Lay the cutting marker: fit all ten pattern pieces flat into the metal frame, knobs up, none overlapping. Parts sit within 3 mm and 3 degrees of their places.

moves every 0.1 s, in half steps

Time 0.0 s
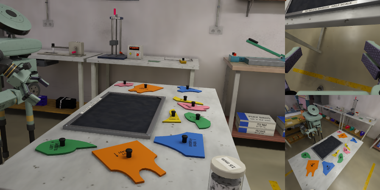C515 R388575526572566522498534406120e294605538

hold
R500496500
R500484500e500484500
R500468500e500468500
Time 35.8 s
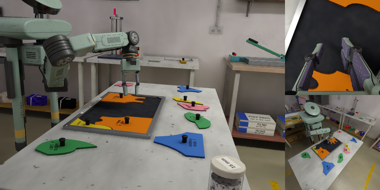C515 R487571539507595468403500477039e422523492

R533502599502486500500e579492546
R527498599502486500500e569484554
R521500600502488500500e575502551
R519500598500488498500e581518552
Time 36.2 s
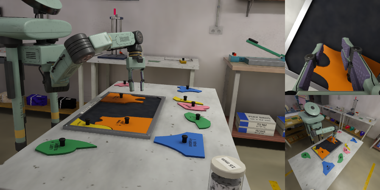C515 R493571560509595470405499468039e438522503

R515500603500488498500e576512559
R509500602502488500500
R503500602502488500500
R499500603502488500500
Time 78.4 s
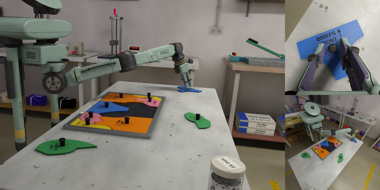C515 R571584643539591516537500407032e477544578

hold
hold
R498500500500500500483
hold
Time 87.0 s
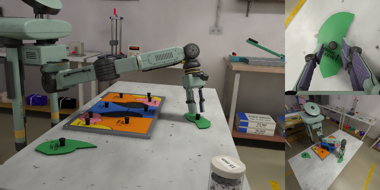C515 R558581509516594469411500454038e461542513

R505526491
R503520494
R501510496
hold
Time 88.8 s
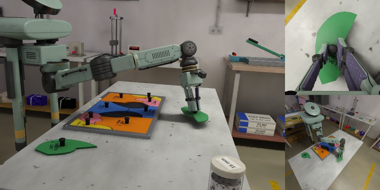C515 R553576508519594471415500447018e458541509

R412452503500458500500
R394470504500450502500
R384484505502444502500e386508412
R382496505502442502500e385522420
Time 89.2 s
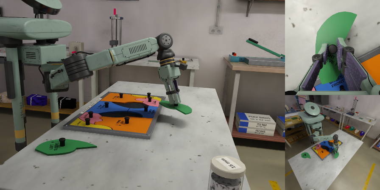C515 R531571509528594479441500420018e436538492

R379500503502442502500e384530430
R380500505500444502500e388534444
R382500505500444502500
R382502505502442502500
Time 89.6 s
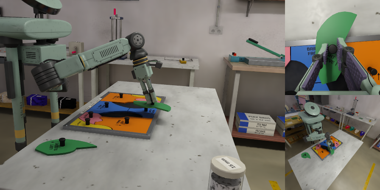C515 R509571510534593490473499404018e412545479

R381506503502442504500
R385516503500444502500
R392528504500446502500
R414536505502458502500
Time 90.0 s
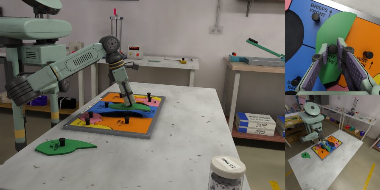C515 R482575511535594505517499401018e390557474

R436538504502468504500
R464530503500482502500
R486520500500492502500
hold
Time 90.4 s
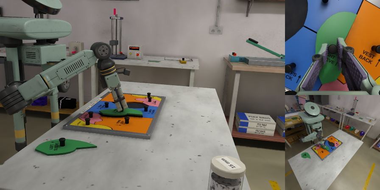C515 R476580512533594509528500404018e382566474

hold
R500500500
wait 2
R498500500
R498502498502498500500
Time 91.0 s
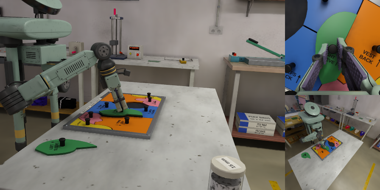C515 R476581512533594510528500404018e382566474

R498506498
R500508500
R500508502
R500508500
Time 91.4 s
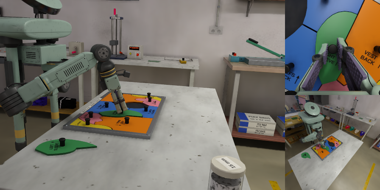C515 R476582512533594511529501404018e382567474

R500506500
R500504500
hold
hold
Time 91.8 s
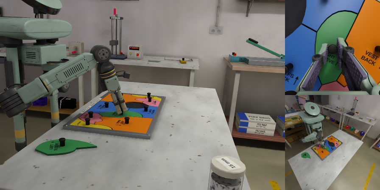C515 R476583511533594511529501404018e382568474

R500500500500500500510
hold
hold
hold
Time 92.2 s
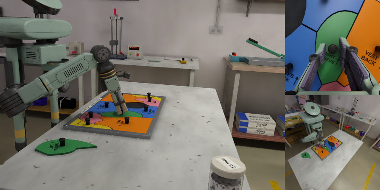C515 R476583512533594511529501404028e382568474

R500498500500500500511
R500492500
R500484498
R497468494500506500500
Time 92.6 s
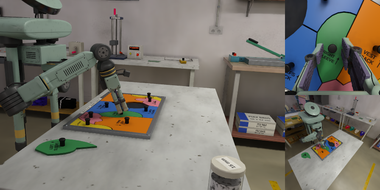C515 R476581511533594510528501404039e382567474

R492456485500514500500
R484454466500530500500e465444509
R473462449500544500500e443436515
R465476432500558500500
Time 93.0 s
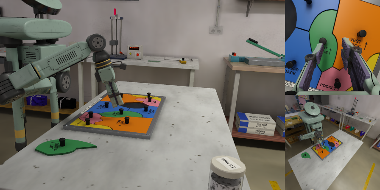C515 R472573505534594503508501400039e375557476

R460490424500566500500
R457500417500572502500
R457500417498572502500
R457500419498570500500
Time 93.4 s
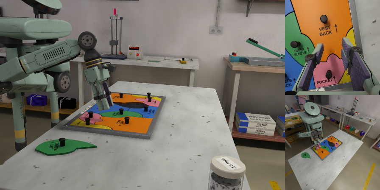C515 R462571486530594485454500411039e363551480

R457500419500570500500
R456500421500570502500
R455500419500572502500
R456500421500572502500
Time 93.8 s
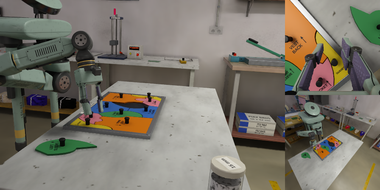C515 R453571469518594473416501446039e357545484

R453500419500572500500
R454498421498570500500
R454502421498570502500e505480505
R456508425500568502500
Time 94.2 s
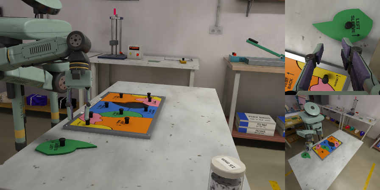C515 R443572452502595467400500495039e356539486

R459516429500564500500
R464522442498552500500
R475526461498536500500
R487522477500522500500
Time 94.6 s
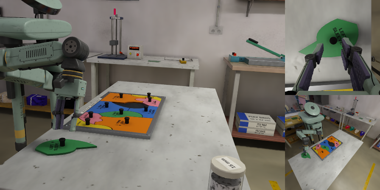C515 R436576441491595469404500529039e357539486

R495516491
R500508498
hold
hold
hold
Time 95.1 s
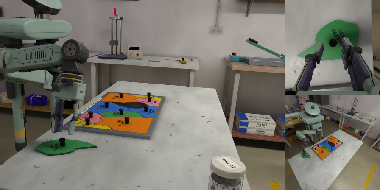C515 R436578441490595469405500531039e358539485

R500506498
R497514494
R497524490
R497528490500500500493
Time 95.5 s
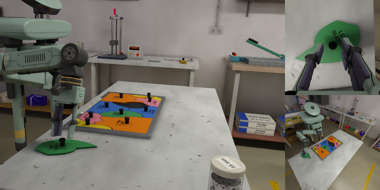C515 R435581439490595469405500530039e357541485

R497526492
R497520494
R499510496
hold
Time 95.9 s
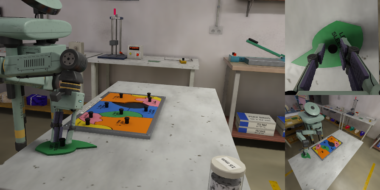C515 R435585438490595469405500531032e356543485

hold
R500500500500500500483
hold
hold
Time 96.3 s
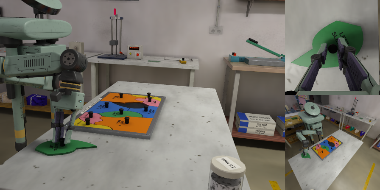C515 R435585438490595469405500531019e357543485

hold
hold
hold
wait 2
R500492500
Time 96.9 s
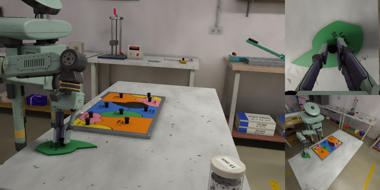C515 R435585438490595469405500531018e356543485

R502482502
R509464511498492500500
R519450524498480500500
R536442546500462500500
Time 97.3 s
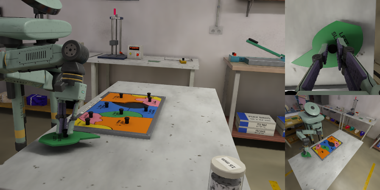C515 R438577442493594468402500521018e357540486

R550446562502450500500
R560462577500438500500
R564478587500432500500
R562492589502430500500e514520486
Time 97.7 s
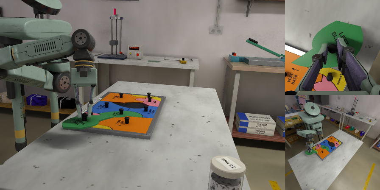C515 R451569458508594468403500475018e359538485

R560498591502430500500e520526483
R556500590502430500500
R554500592502430500500
R552500592502430500500
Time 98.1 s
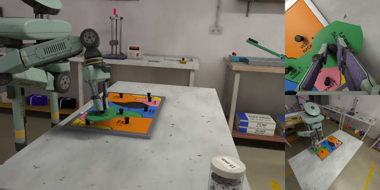C515 R462569477522595477428500431018e364542482

R551502596502428500500
R547500597500430500500
R542500595500430500500
R543500597502430500500
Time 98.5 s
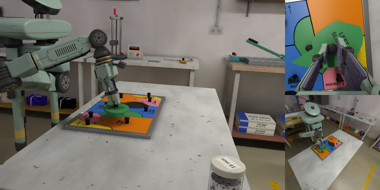C515 R472569498531595490472499404018e373546478

R539500598502430500500
R537500602502430500500
R535500602500430500500
R531504603502430500500
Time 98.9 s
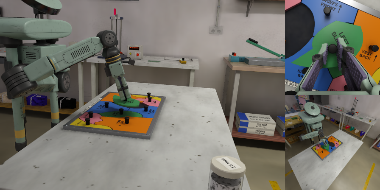C515 R479570517532595505516500401018e387550476

R529510603502430500500
R525520600500434500500
R522532596500436500500
R516538577502450500500e567536505
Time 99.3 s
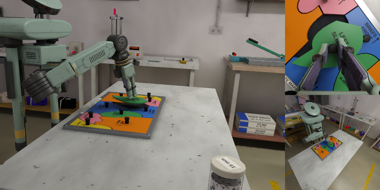C515 R486575540524595521566500425018e405554476

R511538555502464500500
R506528530500480500500
R502518512500492500500
R500508502
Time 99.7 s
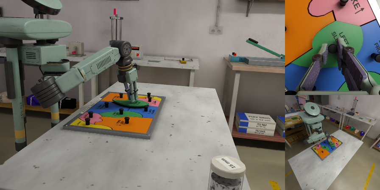C515 R487580546521595524575500434018e412559477

hold
hold
R500500500
R500502500500500498500
R498504500
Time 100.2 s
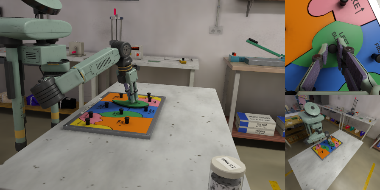C515 R487581546522595524575500433018e412559477

R498506498
R500508498
R500510500
R500508500
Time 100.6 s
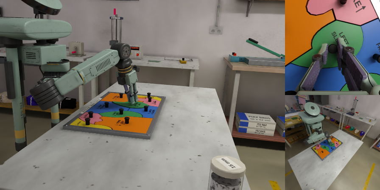C515 R487583546522595524575500433018e411561476

hold
hold
R500500500
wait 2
R500500500500500500510
hold
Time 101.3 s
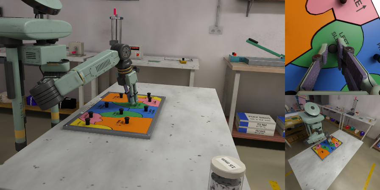C515 R487583546522595524575500433020e411561476

hold
hold
R500496500500500500511
R500490500
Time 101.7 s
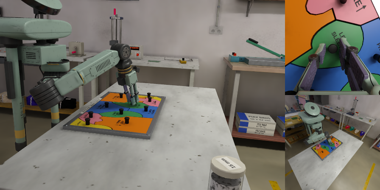C515 R487583546522595524575500433031e411561476

R500476500
R498460500
R494444501
R488436504
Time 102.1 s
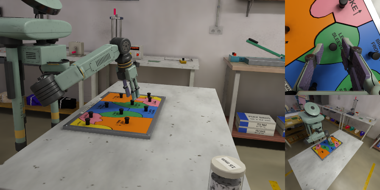C515 R486577546522595524575500433039e412556477

R478430505
R467430506
R459434509
R459438509
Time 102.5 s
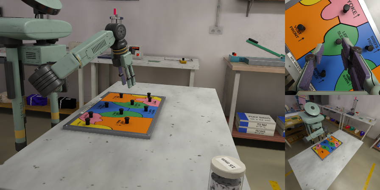C515 R480560547522595524575499433039e410548478

R467452506e474460505
R476470503e468462504
R488486502e478476503
R496496501e490490501
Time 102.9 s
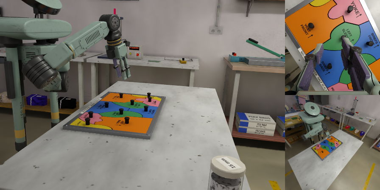C515 R474553548522595524574499433039e405541479

Re498498500
hold
R500500500
hold
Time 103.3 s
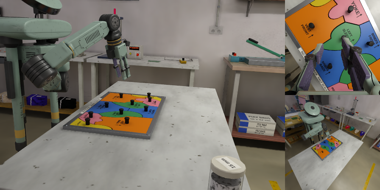C515 R474553548522595524575500433039e404540479

hold
hold
hold
hold
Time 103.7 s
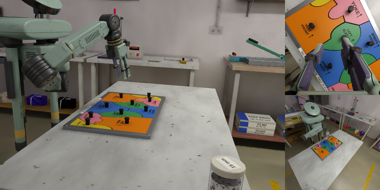C515 R474553548522595524575500433039e404540479

done
